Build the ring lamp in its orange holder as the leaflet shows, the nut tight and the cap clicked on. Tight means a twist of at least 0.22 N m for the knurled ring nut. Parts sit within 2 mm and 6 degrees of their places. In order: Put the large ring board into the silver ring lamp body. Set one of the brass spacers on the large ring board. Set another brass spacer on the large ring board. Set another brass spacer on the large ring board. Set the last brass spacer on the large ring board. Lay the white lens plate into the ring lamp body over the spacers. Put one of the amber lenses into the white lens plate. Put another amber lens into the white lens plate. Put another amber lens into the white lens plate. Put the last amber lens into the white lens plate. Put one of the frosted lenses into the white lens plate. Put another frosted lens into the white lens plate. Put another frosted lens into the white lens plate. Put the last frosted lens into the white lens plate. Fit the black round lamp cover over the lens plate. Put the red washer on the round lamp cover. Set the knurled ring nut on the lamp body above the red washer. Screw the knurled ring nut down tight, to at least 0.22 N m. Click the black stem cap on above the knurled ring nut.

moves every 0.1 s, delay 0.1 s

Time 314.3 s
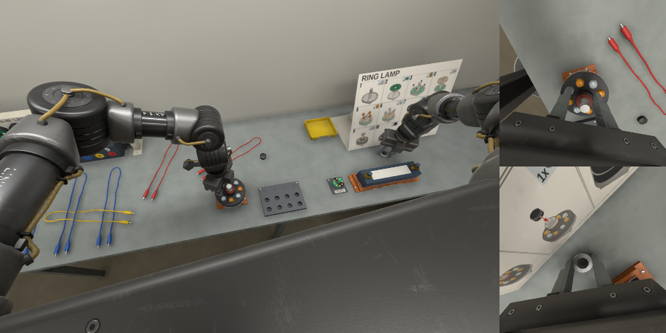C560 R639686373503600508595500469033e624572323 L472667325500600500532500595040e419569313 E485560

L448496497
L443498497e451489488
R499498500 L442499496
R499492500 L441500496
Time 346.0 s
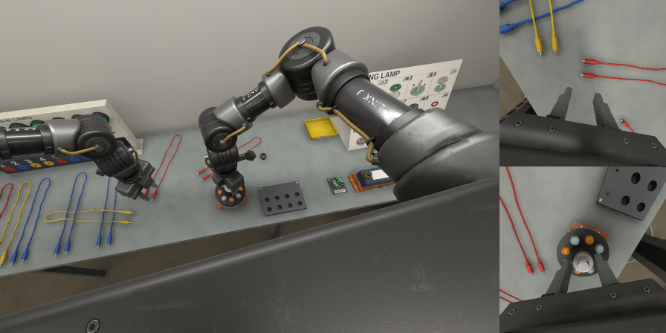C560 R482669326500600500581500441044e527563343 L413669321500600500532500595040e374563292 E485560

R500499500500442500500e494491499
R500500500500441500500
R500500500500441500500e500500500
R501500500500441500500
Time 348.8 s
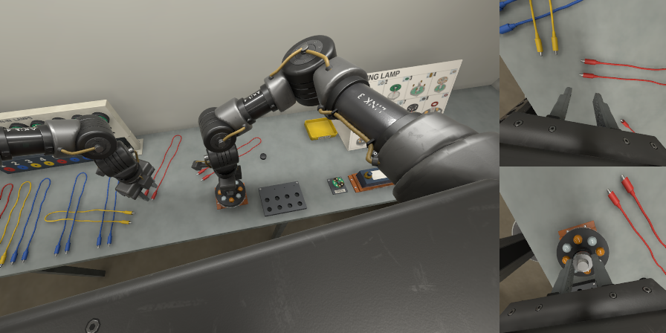C560 R482669326501600500517500599033e531570344 L413669321500600500532500595040e374563292 E485560

R500500500500562501500
R499500500500562500500
R499500500500561500500e500504499
R499500500500562500500e501501500
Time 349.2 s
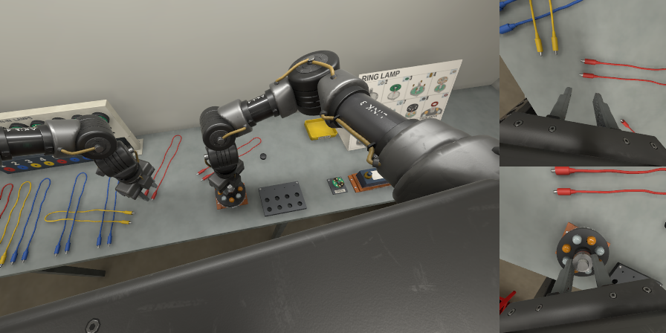C560 R482669326500600500578500563033e533575343 L413669321500600500532500595040e374563292 E485560

R500500500500562500500e501498501
R500500501500562500500e501501500
R500500501500561500500e501497501
R500500501500562500500e500499500
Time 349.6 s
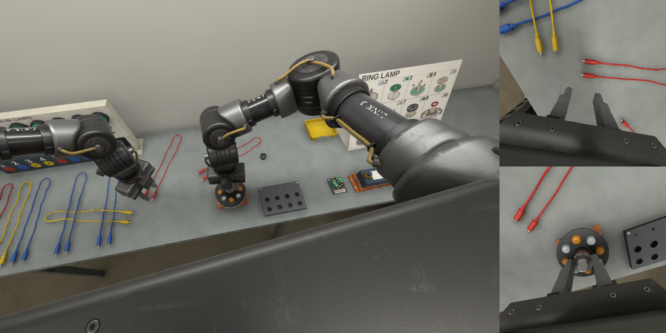C560 R482669326500600499599500486033e534575343 L413669321500600500532500595040e374563292 E485560

R500500500501562500500e501502500
R500500500501562500500e500500500
R500500500500562500500e500500500
R500500500500559500500e498497500
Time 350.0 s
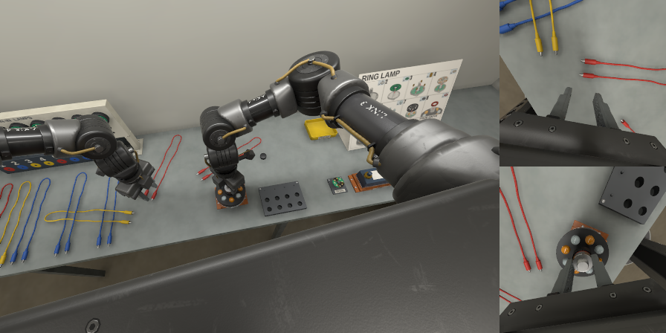C560 R482669326500600500557500418033e534575343 L413669321500600500532500595040e374563292 E485560

R500500500500548500500
R500500500500533500500
R500500501500518500500
hold
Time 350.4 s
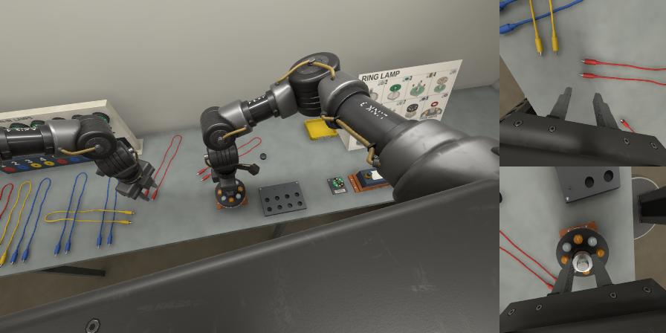C560 R482669326500600500512500401033e534576343 L413670321500600500532500595040e374563292 E485560

hold
hold
R500500501500516500500e498495501
R500500501500529500500e497494501
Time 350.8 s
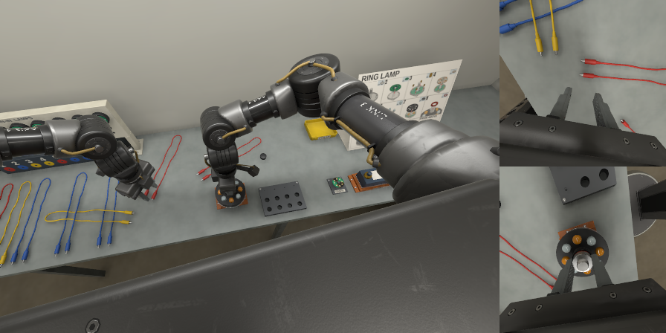C560 R482669326500600500506500400033e534575343 L413669321500600500532500595040e374563292 E485560

R500500501500526500500
R500500501500513500500
hold
hold
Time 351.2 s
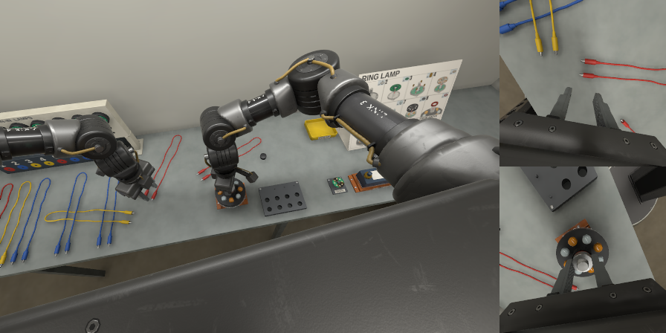C560 R482669326500600499485499401033e533574343 L413669321500600500532500595040e374563292 E485560

R500500501501503500511
hold
hold
hold
